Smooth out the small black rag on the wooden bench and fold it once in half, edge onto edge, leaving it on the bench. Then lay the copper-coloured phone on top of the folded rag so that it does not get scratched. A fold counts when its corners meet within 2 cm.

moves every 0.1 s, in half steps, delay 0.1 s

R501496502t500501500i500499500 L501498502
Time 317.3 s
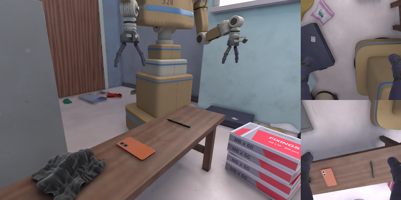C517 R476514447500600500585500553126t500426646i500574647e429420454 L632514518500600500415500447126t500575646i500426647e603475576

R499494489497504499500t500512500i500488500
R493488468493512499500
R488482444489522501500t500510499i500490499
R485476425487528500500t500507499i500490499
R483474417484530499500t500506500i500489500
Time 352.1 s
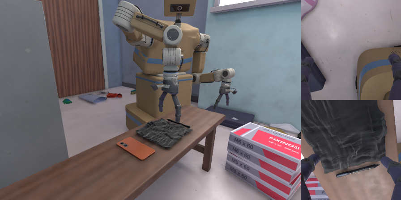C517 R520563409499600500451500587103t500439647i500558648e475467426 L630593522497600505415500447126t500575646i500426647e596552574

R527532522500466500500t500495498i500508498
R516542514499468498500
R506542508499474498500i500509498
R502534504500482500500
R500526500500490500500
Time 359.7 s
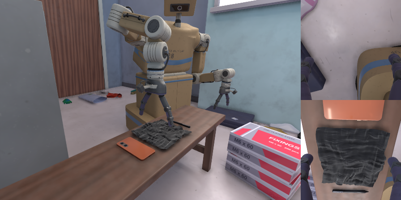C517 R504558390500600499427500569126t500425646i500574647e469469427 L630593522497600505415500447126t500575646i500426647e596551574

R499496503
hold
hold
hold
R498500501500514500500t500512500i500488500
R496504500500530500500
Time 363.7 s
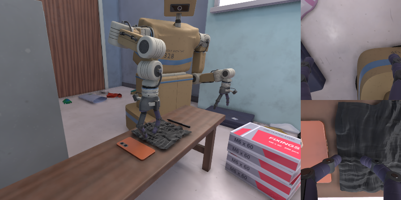C517 R499573387500600500572500570032t500475646i500524647e469483426 L630593522497600505415500447126t500575646i500426647e596552574

R487512493
R494512496
R498514501
R499512503
R501506502
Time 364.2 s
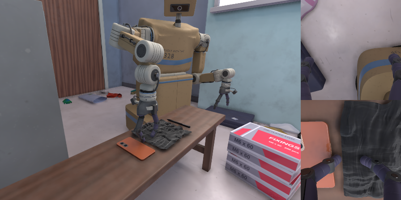C517 R497577385500600500572500570032t500475646i500524647e470485426 L630593522497600505415500447126t500575646i500426647e596552574

hold
hold
R499504503t500505500i500496501
R499502503
Rt500506500
Rt500506500i500496501
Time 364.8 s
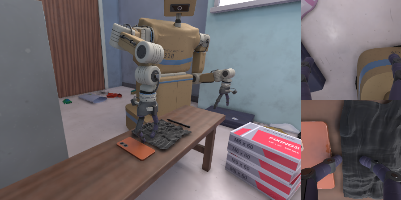C517 R497577385500600500572500570028t500478646i500522646e470485426 L630593522497600505415500447126t500575646i500426647e596552574

Rt500506499i500496500
Rt500506500i500495500
R496500502t500505500i500495500
R496500502t500505500
R499502503t500505500i500496501
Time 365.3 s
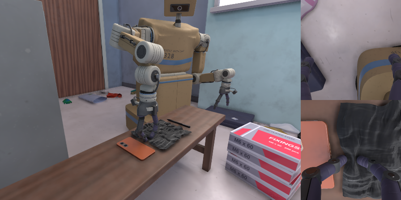C517 R497577385500600500572500570015t500485646i500517646e470485426 L630593522497600505415500447126t500575646i500426647e596552574

Rt500505500i500496501
Rt500505500i500496500
Rt500506500i500499500
Rt500507499
Rt500507499
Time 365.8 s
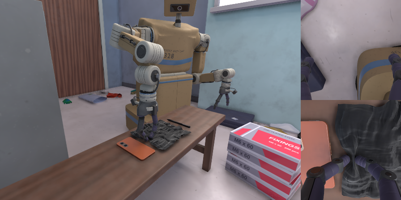C517 R497577385500600500572500570007t500492647i500515647e470485426 L630593522497600505415500447126t500575646i500426647e596552574

hold
R497500504t500508496i500486495
Rt500517490i500473487
R499502503t500523485i500465480
hold
hold
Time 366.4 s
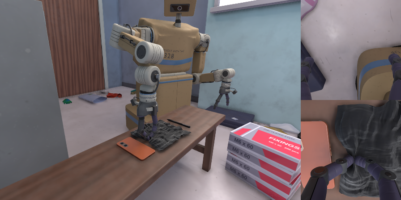C517 R497577385500600500572500570000t500497646i500513646e470485426 L630593522497600505415500447126t500575646i500426647e596552574

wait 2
R503476505
R507454510
R513438513496500502500e496458496
R519434520497500504500e498446501
R524436526497500504500e504446500
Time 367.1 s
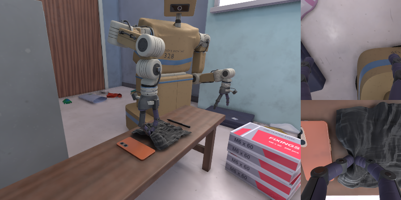C517 R499571386500600499572501570000t500497646i500513646e468481426 L630593522497600505415500447126t500575646i500426647e596552574

R530442530496500506500e513452503
R538454537495500507500e521458501
R546468542495500507500e530464501
R550486547495500507500e541476497
R552502546495500507500e547492496
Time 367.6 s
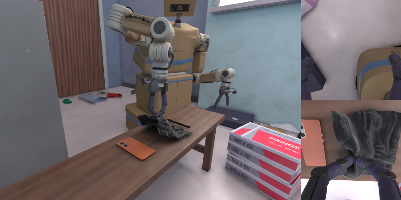C517 R507558394495600495571507570000t500497646i500513646e470468427 L630593522497600505415500447126t500575646i500426647e596552574

R541526538495500507500
R528546529495500507500
R515548517496500504500
R506542508496500502500
R501536502496500502500
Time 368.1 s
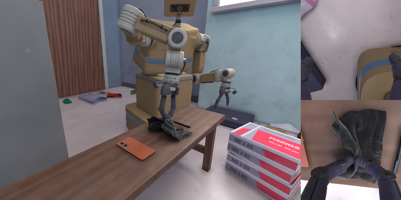C517 R516566402489599490571515569000t500497646i500513646e480471426 L630593522497600505415500447126t500575646i500426647e596552574

R500532500
R498518501498500501500
hold
R498498501
hold
